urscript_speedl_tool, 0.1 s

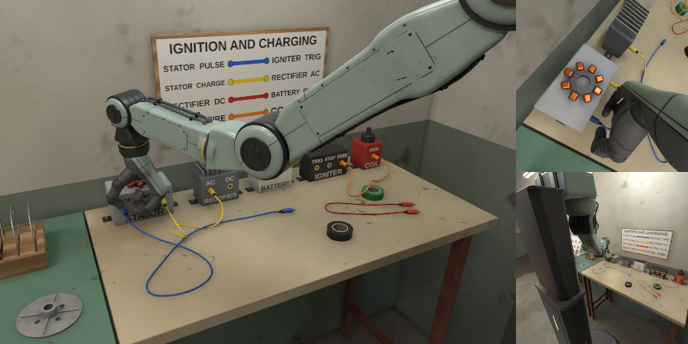R -305 511 869, -54 82 -19, 75 57 34, 13, tips 21 33 128, 24 78 130, 8 53 80, -13 49 72. Base. Camera 562, 0 42 91, 100 -1 0

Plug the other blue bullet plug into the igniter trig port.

speedl(in_tool([-0.124, 0.039, -0.108, -0.14, -0.43, -0.70]), a=5)
rq_move(220)
set_thumb([0.000, 0.000, 0.000])
set_index([0.003, -0.015, -0.002])
set_middle([0.000, -0.007, 0.033])
set_ring([0.000, 0.005, 0.025])
set_base([0.000, 0.000, 0.00])
